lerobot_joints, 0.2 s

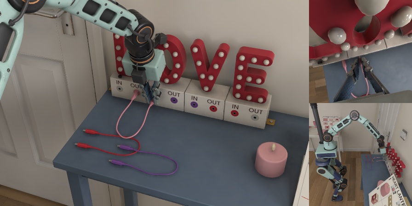R joints 1 49 -21 85 33 34 -31, 665 -158 52, 30 -4 -95, -13 -99 0, 11. Torso joints 335. Camera -287 -421 817, 75 20 -62, 24 -97 -3
{"j1.pos": 1.3, "j2.pos": 49.3, "j3.pos": -20.8, "j4.pos": 85.0, "j5.pos": 32.7, "j6.pos": 33.5, "j7.pos": -30.8, "grip.pos": 8, "t1.pos": 335.5}

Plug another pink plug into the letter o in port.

{"j1.pos": 1.4, "j2.pos": 50.7, "j3.pos": -21.1, "j4.pos": 82.1, "j5.pos": 32.5, "j6.pos": 34.5, "j7.pos": -29.8, "grip.pos": 0, "t1.pos": 335.5}
